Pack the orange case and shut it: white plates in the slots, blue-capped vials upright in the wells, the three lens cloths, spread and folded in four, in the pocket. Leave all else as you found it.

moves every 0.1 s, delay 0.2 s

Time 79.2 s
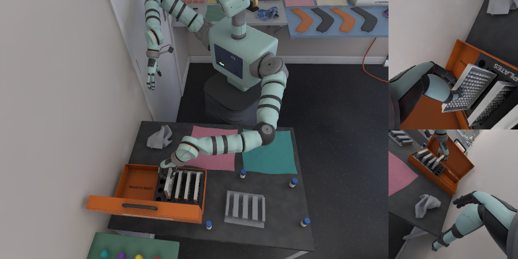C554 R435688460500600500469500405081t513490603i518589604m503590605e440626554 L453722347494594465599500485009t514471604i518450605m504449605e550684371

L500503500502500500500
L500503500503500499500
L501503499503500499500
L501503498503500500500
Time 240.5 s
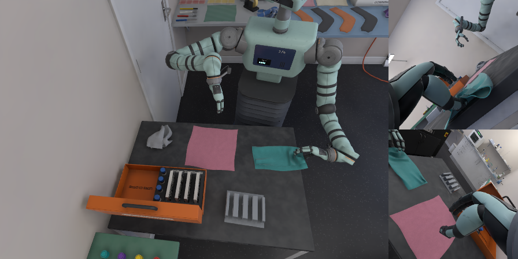C554 R511701424500600500513500401036t513515604i518563605m504564605e457684494 L604748381422562506562579495042t513487604i518435605m504431605e654742446

Lt500496500i500505500m500505500
Li500504500m500505500
Lt500496500i500504500m500505500
Li500504500m500505500
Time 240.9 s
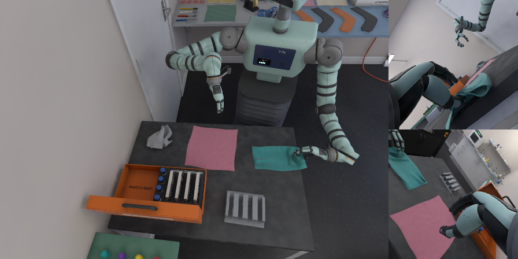C554 R511701424500600500513500401036t513515604i518563605m504564605e457684494 L604748381422562506562579495032t513483604i518441605m504437605e654742446

Lt500496500i500504500m500505500
Lt500496500i500504500m500505500
Lt500496500i500504500m500505500
Lt500496500i500504500m500505500
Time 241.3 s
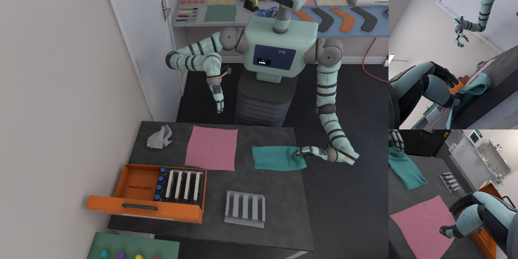C554 R511701424500600500513500401036t513515604i518563605m504564605e457684494 L604748381422562506562579495023t513480604i518445605m504443605e654742446

Lt500496500i500505500m500505500
Lt500496500i500505500m500505500
Lt500496500i500505500m500505500
Lt500496500i500505500m500506500
